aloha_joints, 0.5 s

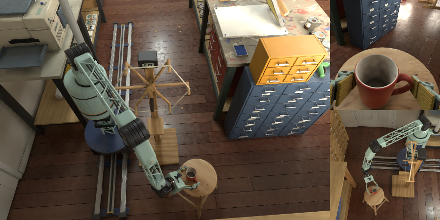R joints 57 88 75 -99 -52 22, 715 -575 505, 69 36 -63, 47 -88 0, 113. Torso joints 151. Camera 539 -1071 2117, 0 56 -83, 100 -4 -3
[0.996, 1.540, 1.303, -1.725, -0.902, 0.384, 0.64, 0.151]

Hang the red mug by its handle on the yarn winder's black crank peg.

[0.996, 1.488, 1.361, -1.720, -0.900, 0.374, 0.57, 0.151]
